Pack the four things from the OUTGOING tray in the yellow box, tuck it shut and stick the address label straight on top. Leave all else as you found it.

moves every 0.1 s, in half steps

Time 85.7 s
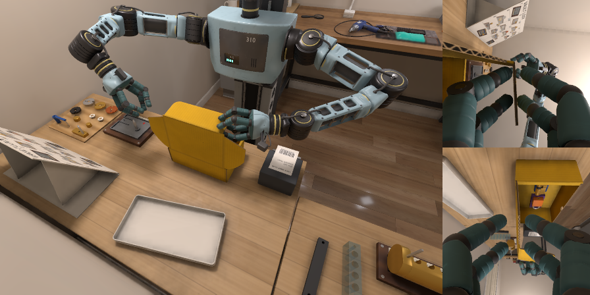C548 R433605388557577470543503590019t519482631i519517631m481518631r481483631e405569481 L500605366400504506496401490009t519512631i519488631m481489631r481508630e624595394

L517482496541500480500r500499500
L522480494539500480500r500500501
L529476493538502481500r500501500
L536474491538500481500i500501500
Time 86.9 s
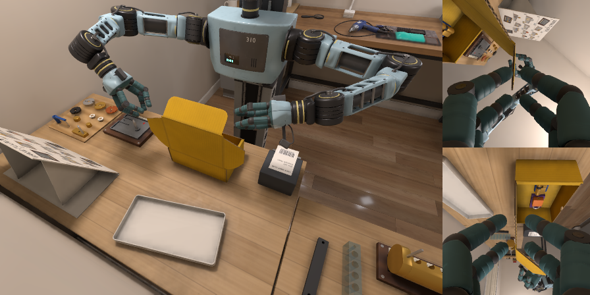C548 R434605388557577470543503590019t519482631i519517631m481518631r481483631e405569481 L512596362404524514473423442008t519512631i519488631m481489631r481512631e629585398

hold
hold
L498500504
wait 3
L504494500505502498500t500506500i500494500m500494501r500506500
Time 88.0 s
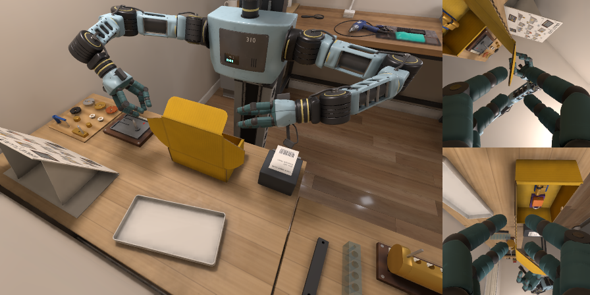C548 R434605388557577470543503590019t519482631i519517631m481518631r481483631e405569481 L515594361405527517468431435019t519518631i519483631m481483631r481517631e628584397

L525484478530498476500
L516496477526496470500e478482480
L508506475522494464500e475478477
L504514476521492461500
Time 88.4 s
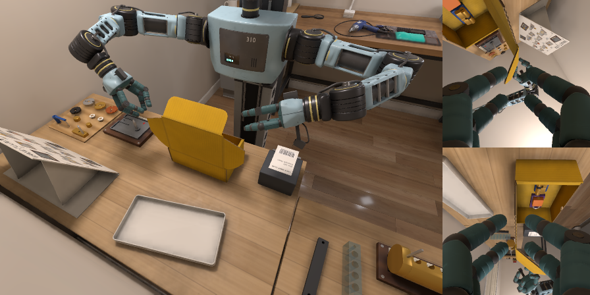C548 R434605388556577470543503590019t519482631i519517631m481518631r481483631e405569481 L518593356411540521460450423020t519518631i519482631m481482631r481518631e625581394

L501518477519492460500
L501518477516492461500
L501518477516494461500
L502518475516494461500
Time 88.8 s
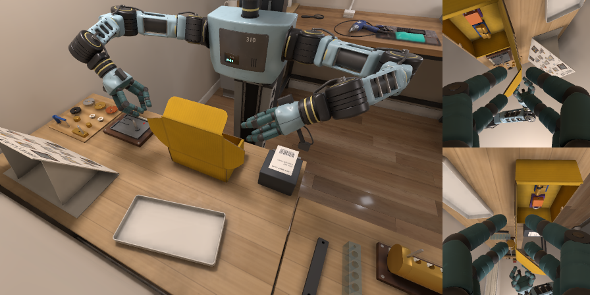C548 R434605388556577470543503590019t519482631i519517631m481518631r481483631e405569481 L519597352422558523453470417020t519518631i519482631m481482631r481518631e619578389

L501518477517492459500
L499520478516492461500
R502500501 L494524482515494463500
R508508497501498498500 L482538492512496472500
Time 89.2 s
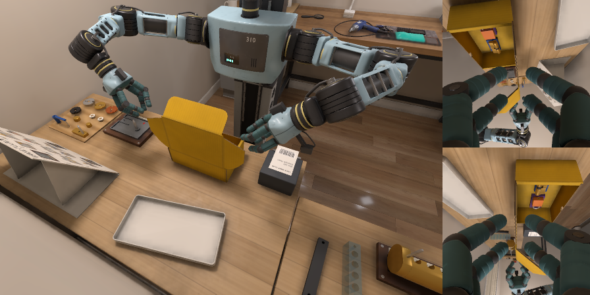C548 R434605388556577470543503590019t519482631i519517631m481518631r481483631e405569481 L519601347436572527452491413020t519518631i519482631m481482631r481518631e610574384

R515520491 L470550505509496480500
R526536485501498498500 L461560516
R534548482501498498500 L458558522
R535544484 L468546519
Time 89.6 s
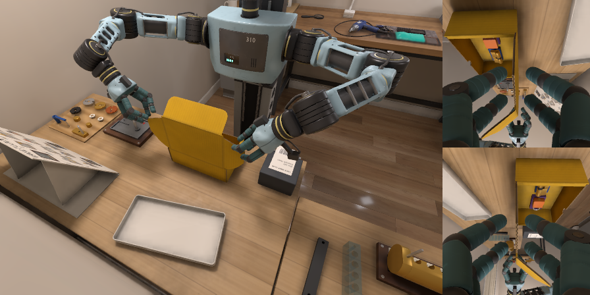C548 R437611385558576471542502591019t519482631i519517631m481518631r481482631e405571478 L513611349443576529453499412020t519518631i519482631m481482631r481518631e604575381

R528534490 L479530515
R515516495500500500500 L490514509
R506506500
hold
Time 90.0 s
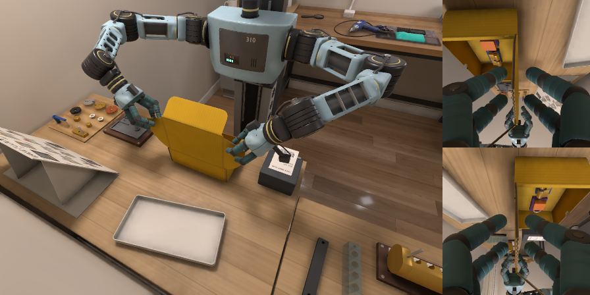C548 R441615384558576472542502591019t519482631i519517631m481518631r481482631e405572476 L510615350442576529453499412020t519518631i519482631m481482631r481518631e603576380

hold
R503500503500506500500t500506500i500496500m500495500r500504500 L503498503500494500500t500494500i500506500m500504500r500495500
R502500505503512499500 L504498506503488499500
R504498510505524498500i500496500r500505500 L505498509505476498500m500504500r500495500
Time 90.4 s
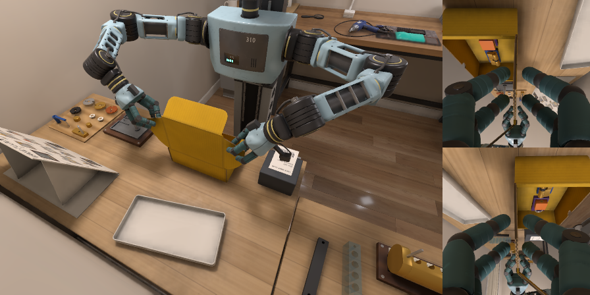C548 R441616384557576471544501590013t519486631i519515631m481515631r481485631e405572477 L510615350442576528456499410012t519514631i519486631m481484631r481515631e604576380

R507498514506532496500t500503499i500496499m500496499r500504499 L507498514508468497500t500498499i500502499m500501499r500498499e525490513
R509498515506540496500t500508497i500489496m500489496r500511496 L507498514508460497500t500495498i500507497m500506498r500493497
R509498515507542494500t500500499i500499500m500499500r500501500 L508500516508456497500t500499500i500501500m500502500r500499500
R509498515507544494500t500499500i500501501m500501501 L506500518507456499500t500501501i500499501
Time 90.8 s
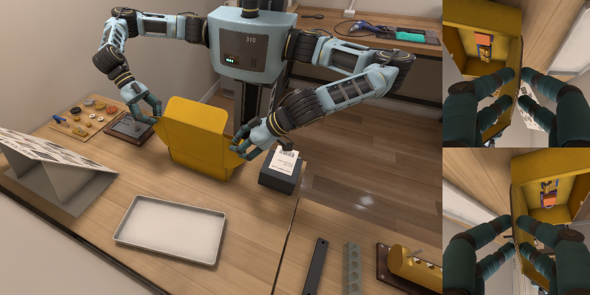C548 R442616386552576461563496577002t519490630i519508629m481511630r481492629e404571483 L511615352438577517478504403004t519511630i519491630m481488630r481510630e610575383

R511498515506544496500t500498501m500502501r500496502e498488536 L505500519506456500500
R513498514503544497500e499486532 L504500521506456500500m500501501
R515500515502544496500e500486530 L503498523504456500500i500499500
R518500514502544496500 L501498522502456501500t500498499
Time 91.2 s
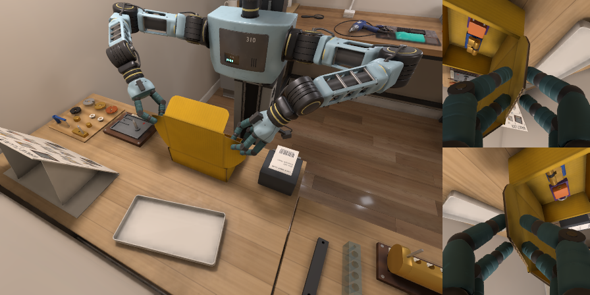C548 R444615388540576449584493554010t519485632i519511631m481514632r481488631e404569490 L511615355435576500508507401011t519515632i519488631m481486632r481512631e616574387

R518500514501544498500t500503499m500498500 L499500523502454501500
R521500513501544498500t500504498 L497500523502454501500t500496498m500503499
R521500513500544500500t500505498 L497498523502454501500t500495498
R521500511500546500500m500497499 L495498522500456500500t500495498
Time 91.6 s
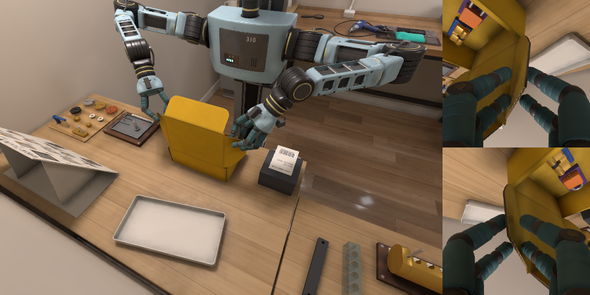C548 R447616390525576440595492529009t519486631i519512631m481513632r481488631e404567493 L511615358438576482536508407011t519515632i519488631m481487632r481512631e619572390

R522498509500546500500t500505499e503490488 L493498523500454500500t500494498m500503499
R523498507501546498500m500497499e504488480 L491498522499454502500m500503499
R522498505499544497500t499505499e508480471 L491498520499454502500m500503499e476476490
R523498503498544499500e511472463 L490500520502454501500t500495499
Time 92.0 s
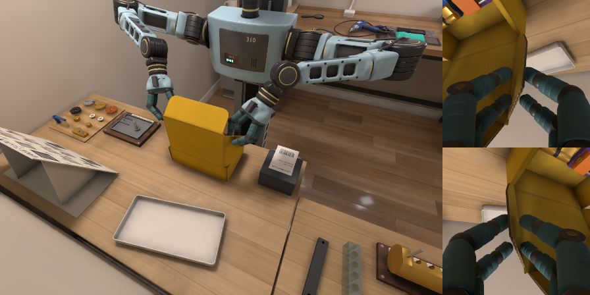C548 R450616391508576435600492502007t518488631i519512631m481512631r481488631e405564491 L510615362444576466560508420009t519512631i519488631m481488631r481512631e617570389

R521498502500544500500 L488498519502456501500
R519498501500540500500 L489498517500460500500
R515498500500532500500m500498499 L491498511500468500500t500496499
R508498501499514502500t500503498e500504478 L495498507498486499500
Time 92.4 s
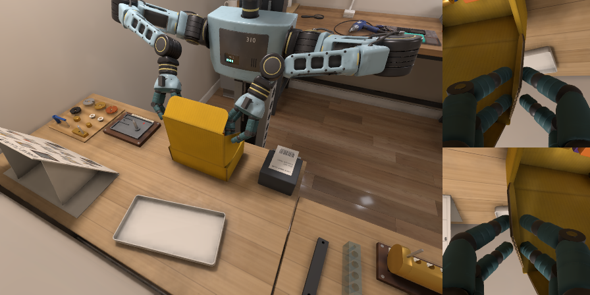C548 R452616391493576435598492480007t518488631i519512631m481512631r481488631e407559484 L508615364453576454577509436007t519511631i519488631m481488631r481512631e610565386

R499498502498494504500t501503498m500498499e493520501 L502498501496506498500t500497499
R492498503500476504500 L506498496495524496500
R488498504500464506500 L509500493495534496500t500498499
R486498503500458506500 L511498489495540496500t500499499
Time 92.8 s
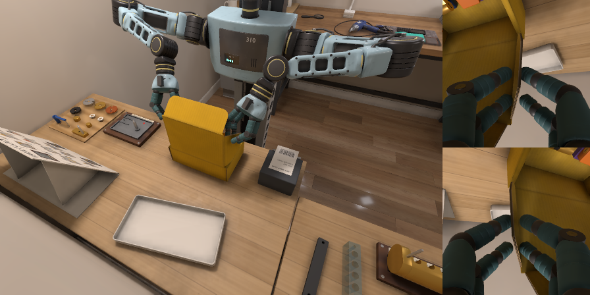C548 R451615391500576435600495494006t519489630i519512631m481511631r481488631e406563486 L509615363449576459567505426006t519510631i519488631m481489631r481512631e612567387

R484498502500456506500t500501500 L512498488495544496500
R483496499500456506500 L513496486494546498500
R481496499498456506500 L513496486494546498500t500499500
R482494501498456506500t500501500m500499500 L513494486494544498500t499500500
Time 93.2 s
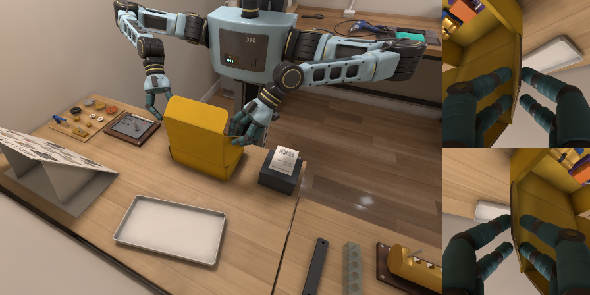C548 R448615390515576437598498522006t519489631i519512631m481511631r481488631e404567492 L510615360441576473543502410007t519511631i519488631m481489631r481512631e618570390

R481492503498456506500m500500499 L514492487494544498500m500501499
R474478511500456504500t499500500m500500499 L523480486496544498500
R466466518498456504500m500501500 L536466487498544499500t501500500
R465458527496456498500t500499500 L541458489498544504500t501501500
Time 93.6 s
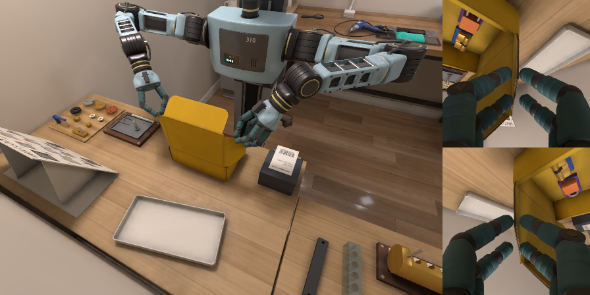C548 R443611392530576442588501547006t518489631i519512631m481512630r481488631e403571496 L515611358436576488518500402007t518511631i519488631m481489630r481512631e621573391

R467460527492458494500 L542460492500542511500m500499500
R475478522486460487500 L533478494501540518500m500499501
R484498513484462482500 L520496493503538523500
R489510506483464480500 L511510494504536528500m500499501
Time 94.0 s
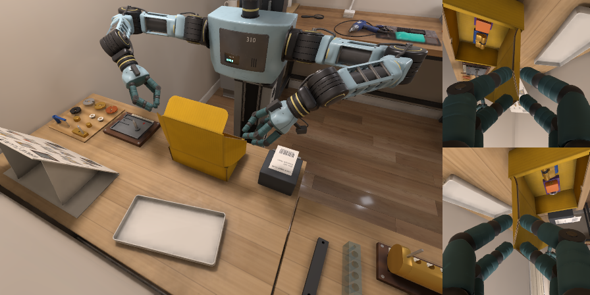C548 R440608396550568447574499567007t519489631i519512631m481512631r481488631e403575501 L520608357427568506493501400008t519512631i519488631m481488631r481512631e625576394

R490514502481466479500 L507516494505534528500e499512497
R493516501481466479500 L506516496505534530500
R495516502479466478500 L506514496505534530500
R495516502481466479500 L508516497504534528500
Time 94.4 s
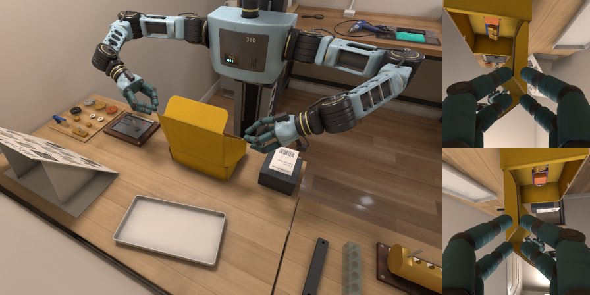C548 R439610396569554452558498582007t519488631i519512631m481512631r481488631e402578500 L521610356419554525472502404008t519512631i519488631m481488631r481512631e624579393

R492516503482468481500e498508469 L506514496504532526500
R495512502485474485500 L505512498502526520500
R497506501488482488500 L503508499502518516500
L502504501501510509500
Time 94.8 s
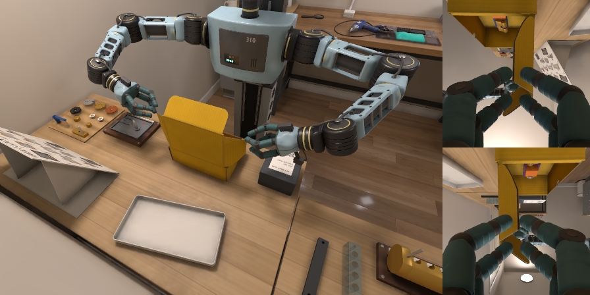C548 R438612396581543459545501589007t519488631i519512631m481512631r481488631e402580495 L521612355418543538458499409008t519512631i519488631m481488631r481512631e620581390

R501500503496496498500 L501500503
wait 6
R501500503
hold
hold
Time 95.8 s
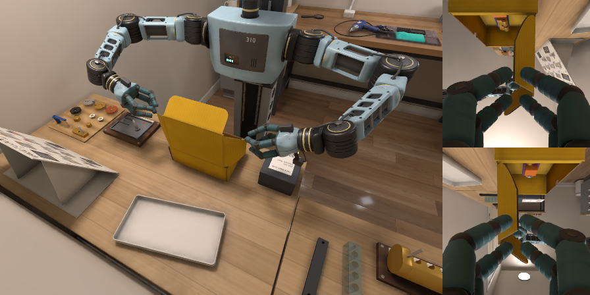C548 R438612396581542460544502590007t519488631i519512631m481512631r481488631e402580494 L521612356418542539457499410008t519512631i519488631m481488631r481512631e620582389

Lt500492499i500511496m500493500r500508500
Lm500487502r500513502
Li500509496m500485503r500515503
Lt500497499m500485502r500515502
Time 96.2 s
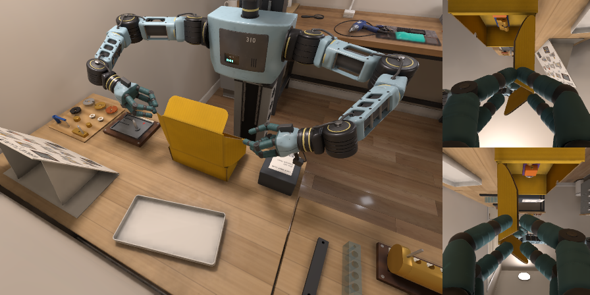C548 R438612396581542459544502590007t519488631i519512631m481512631r481488631e402580494 L521612356418542539457499410000t519507631i519494629m481476633r481524633e620582389

Lm500484502r500516502
Lm500484501r500516501
Lm500484500r500516500
Lm500484499r500516499
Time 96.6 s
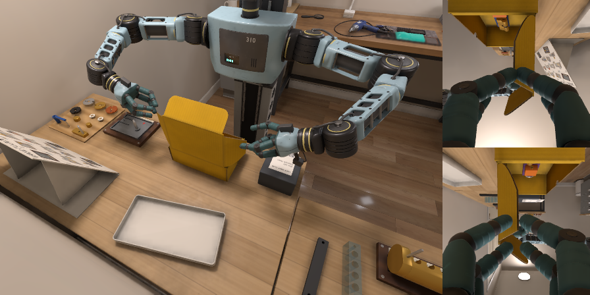C548 R438612396581542459544502590007t519488631i519512631m481512631r481488631e402580494 L521612356418542539457499410000t519506630i519494629m481458635r481542634e620582389

Lm500484498r500516498
Lm500487498r500516497
Lm500490499r500515497
Lm500493499r500512497
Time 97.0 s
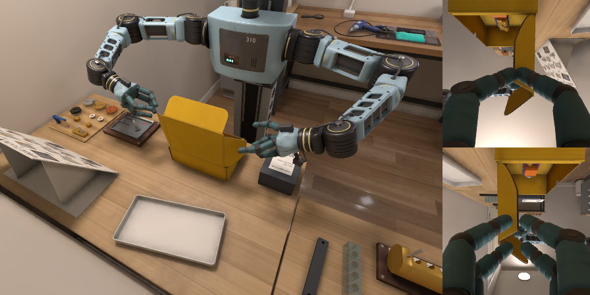C548 R438612396581542459544502590007t519488631i519512631m481512631r481488631e402580494 L521612356418542539457499410000t519506630i519494629m481443633r481560632e620582389

Lm500494499r500509498
Rt500508498i500491497m500509500r500492500 Lm500493499r500508498
Ri500490496m500510501r500490501 Lm500494499r500507498
Rt500506499m500515503r500485503 Lr500507498
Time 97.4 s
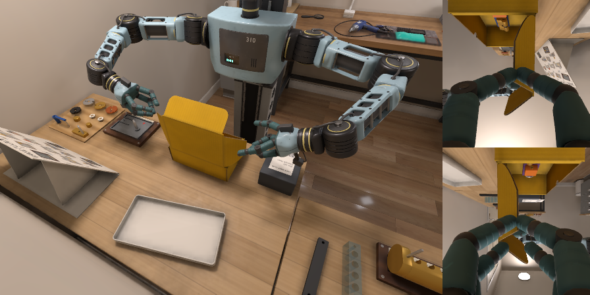C548 R438612396581542459544502590000t519494630i519507629m481519631r481481631e402580494 L521612356418542539457499410000t519506630i519494629m481435632r481569629e620582389

Rm500515503r500485503 Lm500498499r500506497
Rm500515502r500485502 Lr500505498
Rm500516501r500484501
Rm500516500r500484500
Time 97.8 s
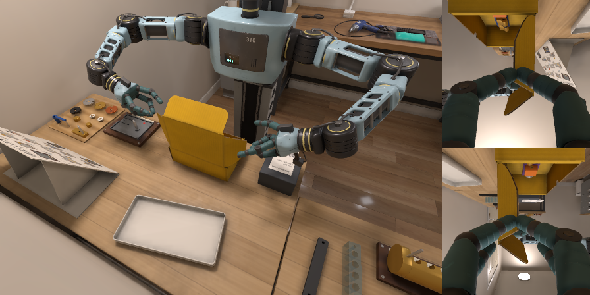C548 R438612396581542459544502590000t519494630i519507629m481535634r481466634e402580494 L521612356418542539457499410000t519506630i519494629m481434631r481575627e620582389

Rm500516499r500484499
Rm500514499r500484498
Rm500511499r500484497
Rm500508499r500485497
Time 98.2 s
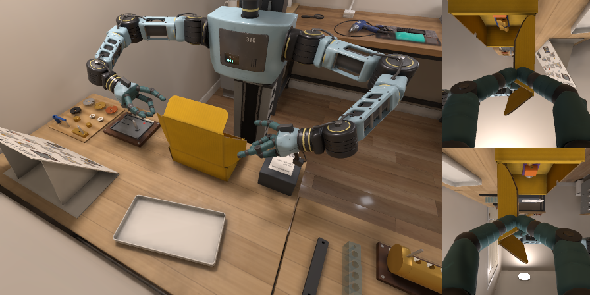C548 R438612396581542459544502590000t519494630i519507629m481553633r481445632e402580494 L521612356418542539457499410000t519506630i519494629m481434631r481576627e620582389

Rm500507499r500489497
Rm500506499r500491498
Rm500505499r500493498
R504498502m500505500 L498500504499500502500
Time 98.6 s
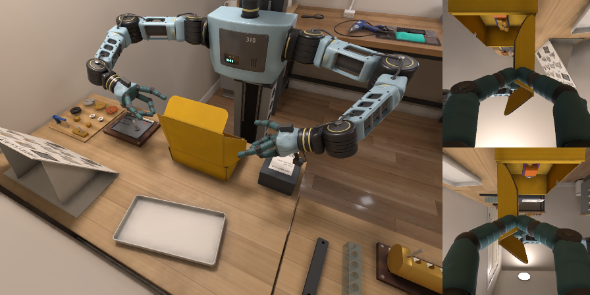C548 R438612396581542459544502590000t519494630i519507629m481559632r481435630e402580494 L521612356418542539457499410000t519506630i519494629m481434631r481576627e620582389

R514500497497498501500m500504500r500495499 L489500511497502503500
R526500494494498504500m500504499r500496499 L480502517492502503500
R528500495m500505499r500496499 L479502519
R524500499m500504499r500495499 L483502519497500503500
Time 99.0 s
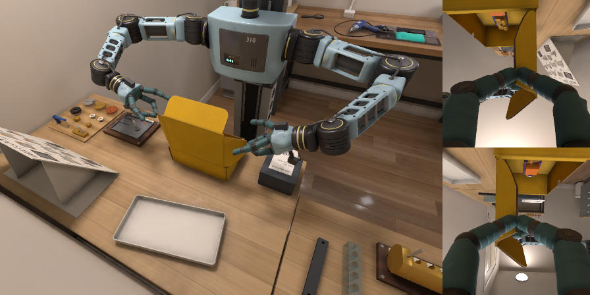C548 R442613395581543459543505590000t519494630i519507629m481565631r481430629e402580494 L518613358418542538456495410000t519506630i519494629m481434631r481576627e620582389

R523500507498500499500r500495498 L491500522
R526500511 L493500527
R533500514500494500500r500498499 L492500536500506500500t500498499i500505498
R541500515500486500500t500503499i500495498 L485500541498514499500t500497498i500507497
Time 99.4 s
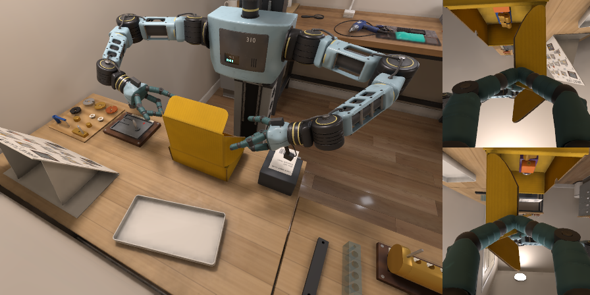C548 R447613397582542461541505591000t519494630i519504628m481566631r481425627e402580495 L516613363418542539455495411000t519506630i519497628m481434631r481576627e621582390

R548500509500478500500t500504498i500493497 L477500545499522497500t499496498i500508496
R551500502500474500500t500503499i500496498 L469500543501526498500t500497499i500505498
R553500492501472503500t500502499i500497499 L460500538501528498500t500497499i500503499
R548500488501472503500 L461500531500528500500t500497499i500502499
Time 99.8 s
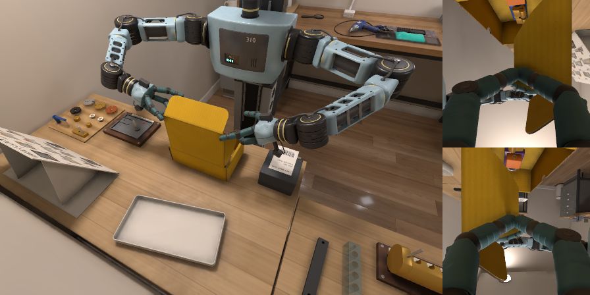C548 R454613397586543472529505596000t519494630i519505628m481566631r481425627e402580488 L512613369425543550443495418000t519507630i519496628m481434631r481576627e615582386

R536504496497480503500 L476504527495520502500t500497499
R523510512492490503500 L494510524491510505500r500498501
R519520532487498505500i500496498r500501501 L510520532489504506500r500497501
R521530543486500507500 L520530541487500505500r500496502
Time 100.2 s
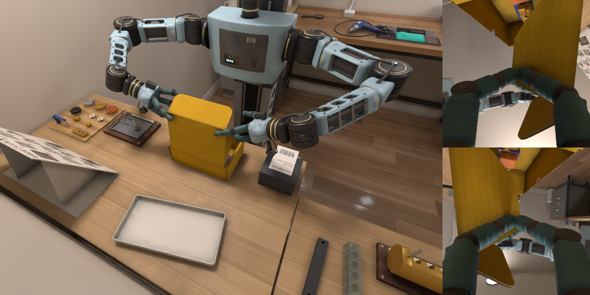C548 R460616399587544477520510597000t519493630i519505628m481566631r481424627e402580486 L510616375428544554436490424000t519507631i519495628m481434631r481575627e613582385

R522538546486500507500 L522540546486500507500r500496501
R523546544486498507500r500502501 L523546544484500506500r500499501
R520554541484498506500r500503502 L520554541484500506500r500501500
R517556537485498509500r500503501e498510530 L519556536484500506500r500503499
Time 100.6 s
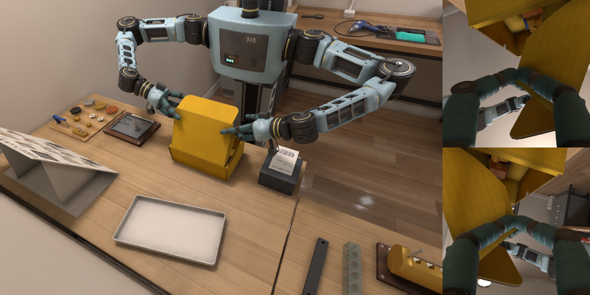C548 R463624406585546474519520596000t519493630i519505628m481566631r481425627e402583494 L513624382426546550437480425000t519507631i519495628m481434631r481575627e620585389

R508550538494498515500r500502500e499504523 L524550530486502496500r500504498
R501542539505498519500r500500499e499496517 L530540526487504484500r500503499
R502532538516500524500e500490511 L529532525490502472500r500501500e507494503
R505528535522502525500 L522528525492498466500r500497501e502486501
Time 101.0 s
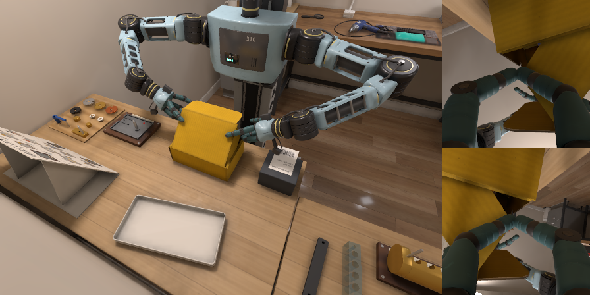C548 R464632413579556476516519597000t519493630i519505628m481566631r481422625e402583498 L518632386432556547434481427000t519507631i519495628m481434631r481579625e623585392

R510522528526506526500r500503503 L516524524496494464500r500499500
R512518522529508525500r500506504 L510518524496492464500r500500499
R515510517530508526500r500506504 L506510522498492462500r500498500
R512500512530506526500r500509505 L502498516499492461500r500495502
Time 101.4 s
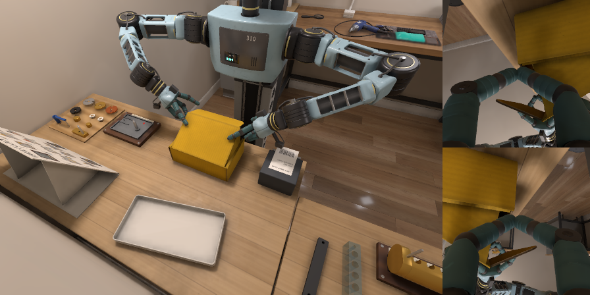C548 R466635417568571483519505598000t519493630i519505628m481566631r481424627e402579497 L520635390444571543435494424000t519507631i519495628m481434631r481578625e622582391

R508484506530504526500r500510505 L499482508499496461500r500495503
R505466498531502524500r500510505 L497464501499498461500
R502446490534500523500r500507503 L492446492501500461500e440450466
R497436481533498520500r500501500 L488436486503500462500r500500501e436450467
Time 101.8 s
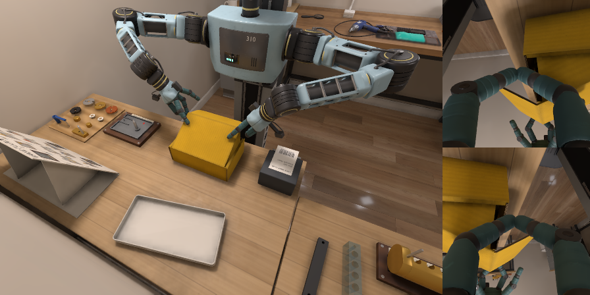C548 R466629416556583497521489597000t519493630i519505628m481566631r481430630e403573488 L520629390463583542436511423000t519507631i519495628m481434631r481574628e615577386

R493438480532498518500r500495496 L488436482504502465500r500501499e434454470
R493448482527496513500r500494496 L489446485506504470500r500501499e439466474
R498466490r500492495 L495466491e459478485
R499482497507498503500r500497499 L498484499503502493500r500501500e479488493
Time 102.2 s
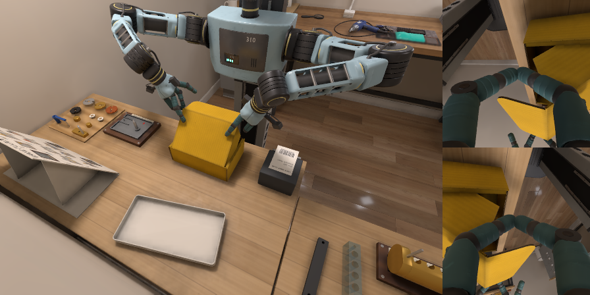C548 R464621413550586510521477595000t519493631i519505628m481566631r481425626e406566478 L518621387477586545438523425000t519507631i519495628m481434631r481575627e605570382

R501494503 L501496503501500498500
Rr500502502
Rr500502501
hold
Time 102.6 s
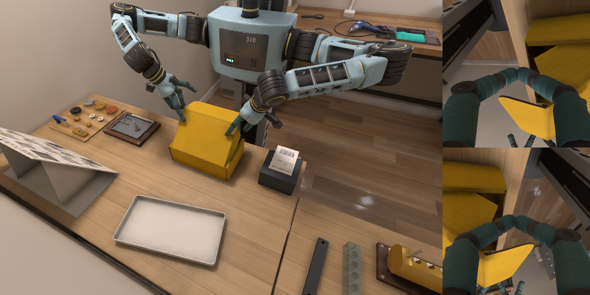C548 R464620413549586511520476595000t519493630i519505628m481566631r481425627e406566477 L518621387478586545438523425000t519507631i519495628m481434631r481576627e605569382

hold
R493498495497492503500t500476501i500529503m500471501r500541504 L494498498495496491500t500525501i500466503m500526500r500468505
R485494489494484504500 L487496495491494485500t500534501i500462503m500522500r500472505
R474490480491472507500t500477500m500473499r500539501 L482492490489492480500i500465502r500474503
